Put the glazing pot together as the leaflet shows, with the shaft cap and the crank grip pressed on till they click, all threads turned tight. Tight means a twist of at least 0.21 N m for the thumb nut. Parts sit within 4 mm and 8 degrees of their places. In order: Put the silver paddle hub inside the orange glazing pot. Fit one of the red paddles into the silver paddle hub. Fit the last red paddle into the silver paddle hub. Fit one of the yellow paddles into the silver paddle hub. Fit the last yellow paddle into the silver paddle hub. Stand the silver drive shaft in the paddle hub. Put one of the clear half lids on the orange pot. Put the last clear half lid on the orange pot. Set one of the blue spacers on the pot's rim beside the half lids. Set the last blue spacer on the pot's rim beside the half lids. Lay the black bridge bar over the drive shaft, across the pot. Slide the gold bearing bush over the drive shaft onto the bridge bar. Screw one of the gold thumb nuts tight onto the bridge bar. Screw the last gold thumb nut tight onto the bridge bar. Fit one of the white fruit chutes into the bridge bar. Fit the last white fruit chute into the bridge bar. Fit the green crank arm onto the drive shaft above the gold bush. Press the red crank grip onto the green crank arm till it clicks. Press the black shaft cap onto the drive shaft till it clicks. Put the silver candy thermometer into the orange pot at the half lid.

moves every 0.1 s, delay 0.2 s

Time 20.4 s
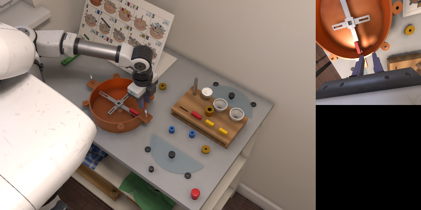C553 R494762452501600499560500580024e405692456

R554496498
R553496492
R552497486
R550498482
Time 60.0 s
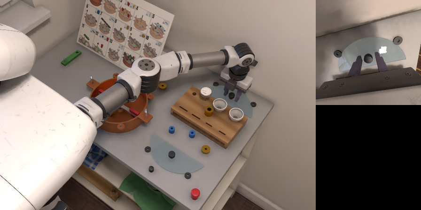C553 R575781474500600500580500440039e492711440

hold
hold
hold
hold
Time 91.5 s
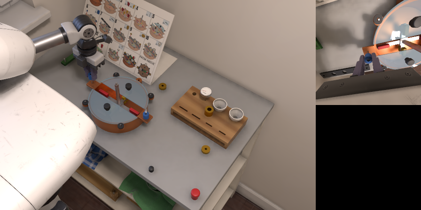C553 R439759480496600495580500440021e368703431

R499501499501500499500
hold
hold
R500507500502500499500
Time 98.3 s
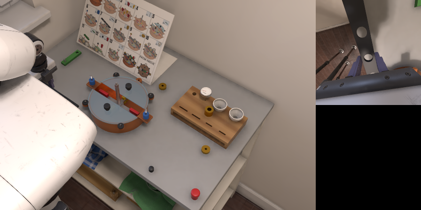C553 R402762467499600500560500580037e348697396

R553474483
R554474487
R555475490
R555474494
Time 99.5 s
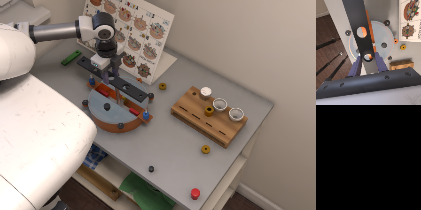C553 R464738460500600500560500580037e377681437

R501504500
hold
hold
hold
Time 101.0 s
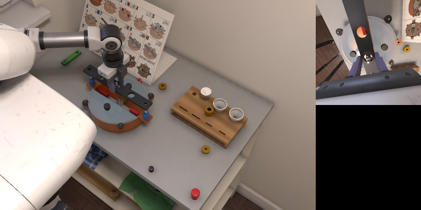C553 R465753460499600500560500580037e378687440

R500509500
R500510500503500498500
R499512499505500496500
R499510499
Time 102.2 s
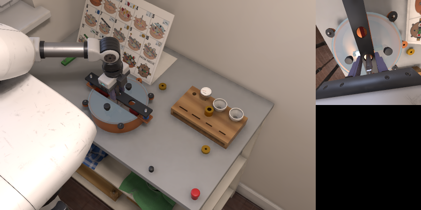C553 R465760460501600503560497580037e377691440

R500504500
hold
hold
R499502500500500501513
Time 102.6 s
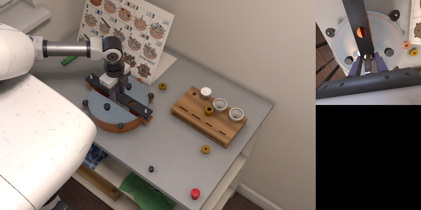C553 R465761460500600500560500580037e378692441

hold
hold
R500501500
hold
hold
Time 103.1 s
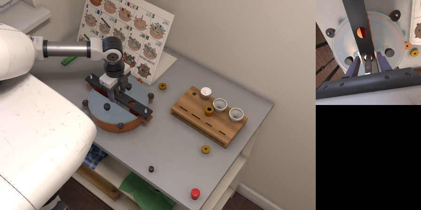C553 R465762460499600500560500580050e378692441

hold
R500491500
R501482500
R505476498500503500500
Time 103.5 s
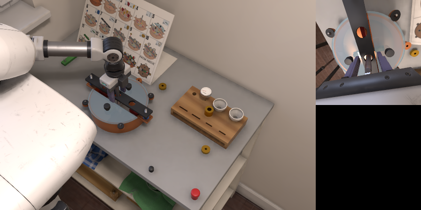C553 R465761460499600500560501580050e378691441

R513478495500507500497
R528484489500515500500
R542491483500523500500
R551496480499528500500
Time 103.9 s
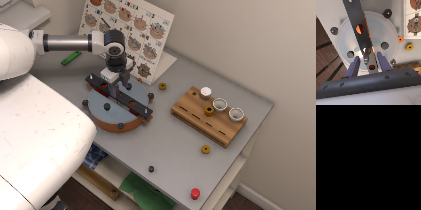C553 R472752457499600501571500570047e382687443

R553498480499529500500
R554499481499530499500
R554499483500530499500
R555499487500530499500
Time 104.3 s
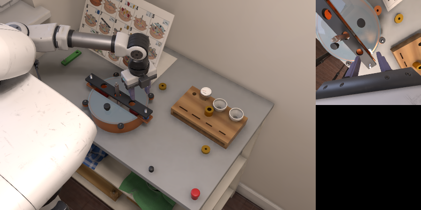C553 R494751449499600500593501536047e402687454

R555499490500530500500
R556499494500530500500
R556499497500529499500
R556499501500529499500
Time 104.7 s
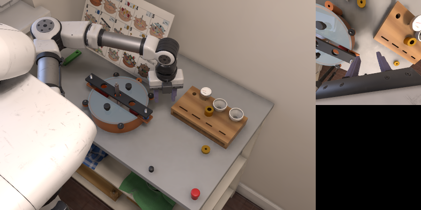C553 R513751446499600500600501499047e425688460

R556499503500529499500
R555499504500529499500
R552501504500527499500
R541507504500521500500
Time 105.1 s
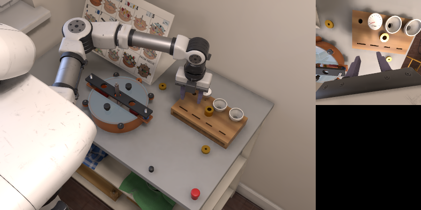C553 R539750447500600500589500455047e447690460

R528514503501515500500
R513517502
R504515501
R500509501500500499500
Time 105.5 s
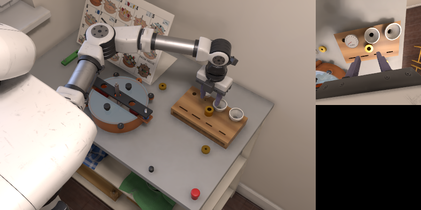C553 R549755448499600500580501440047e460693457

hold
hold
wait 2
R500509500
R500519500
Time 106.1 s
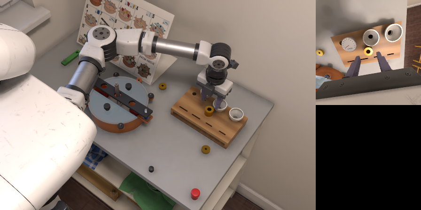C553 R549757448500600500580500440047e459694457

R500528500
R500530500e502518501
R500526500
R500519500
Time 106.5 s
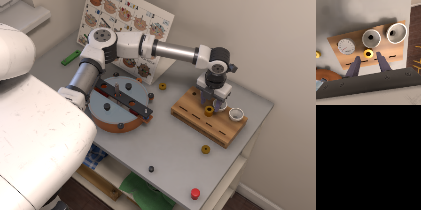C553 R549766448500600500580500440047e460699458

R500510500
hold
hold
R500499500500500500460
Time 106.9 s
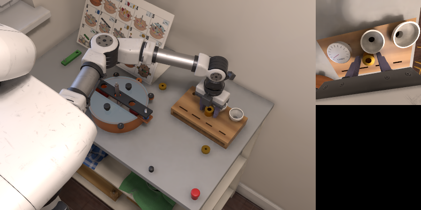C553 R549772448500600500580500440047e460702457

R500499500500500500460
R500500500500500500460
hold
hold
R500500500500500500464
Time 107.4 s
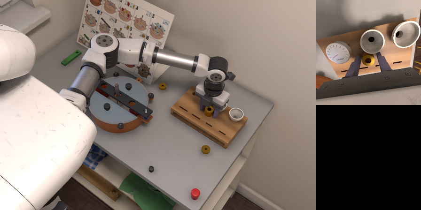C553 R549772448500600500580500440032e460702457

hold
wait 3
R500490500
R497479501
R485467503
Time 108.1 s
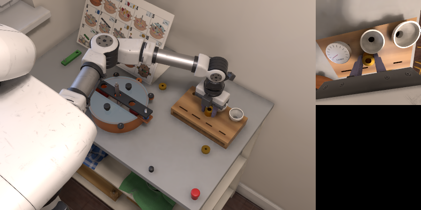C553 R549771448500600500580500440031e460702457

R470463505
R457465506
R449472507
R445477508
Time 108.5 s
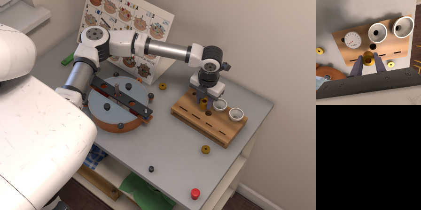C553 R539757450501600500580500440031e449694460

R445479509
R444480508
R444480508e445495494
R444480508e445494490
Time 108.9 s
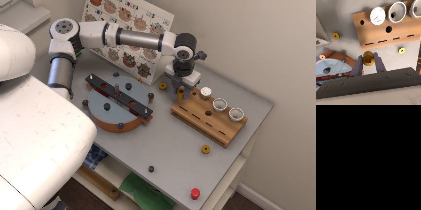C553 R517749453501600500580500440031e427689460

R445480509e446493486
R445480509e448494483
R445480508e449496480
R444481508e449495476
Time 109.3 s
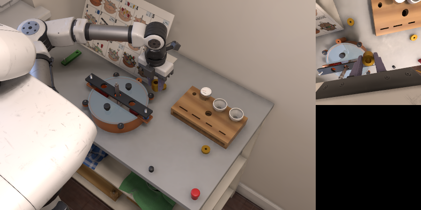C553 R494741456500600500580500440031e404687455

R444483508
R449490508
R457498507
R472507504
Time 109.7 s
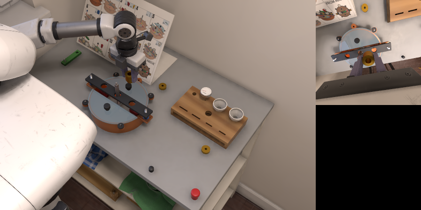C553 R473734459501600500580500440031e384686444

R486511502500500501500
R496509501
hold
hold
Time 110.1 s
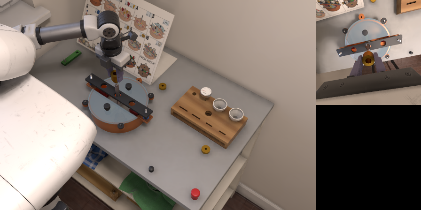C553 R465738460500600500580500440031e378689440

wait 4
R501506499
R501513499500499499500
R501516500
R500515500
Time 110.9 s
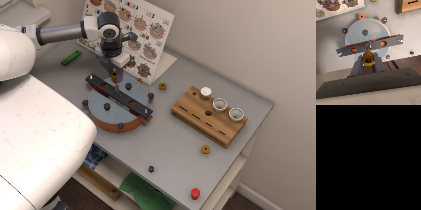C553 R465740460500600500580500440031e378690440

R500521500
R499528501
R499527501
R500520500
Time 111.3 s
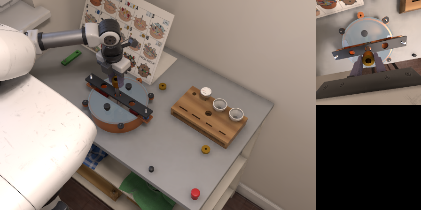C553 R465749460500600500580500441031e377694440

R500514500502500499500
R501510500504500498500
R500506500503500498500
R499503500
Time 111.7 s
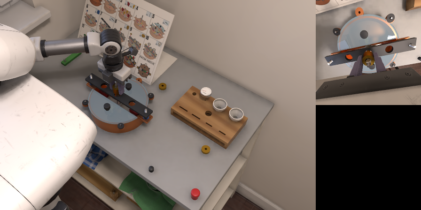C553 R465756460502600503580500440031e376698440

R499503500
R499503499
R499504499
R498504499499500501500
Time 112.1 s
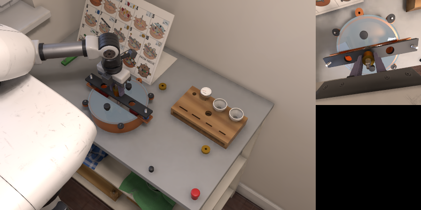C553 R465756460503600504580500441031e375699439

R499505499497500502500
R500507500497500503500
R502506501498501502500
R501503501
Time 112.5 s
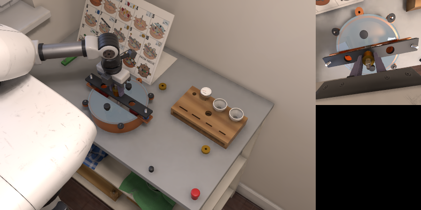C553 R465758460501600501580500441031e376699440

hold
R500501500
hold
hold
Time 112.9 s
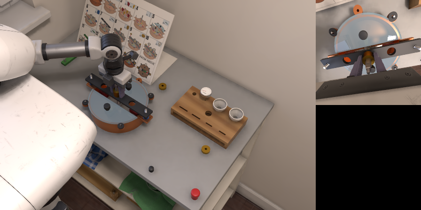C553 R465758460500600501580500440031e377699440

R500501500500500500513
hold
hold
hold
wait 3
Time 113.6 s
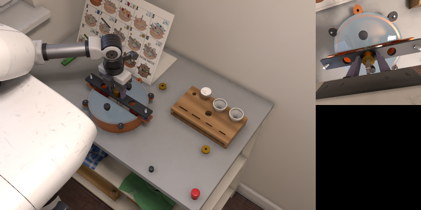C553 R465759460500600500580500440044e377699440

hold
R500491500
R500480500500499500500
R503464498500497500500
R507455493500493500500
R519459482500484500500
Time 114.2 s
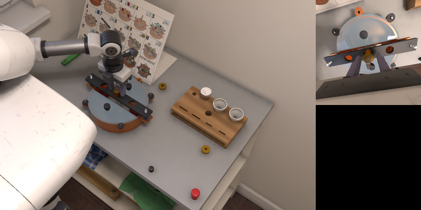C553 R465751460500600501581500441044e377695440

R530472472499475500500
R538491466499468500500
R540506464499465500500
R540516463499465500500
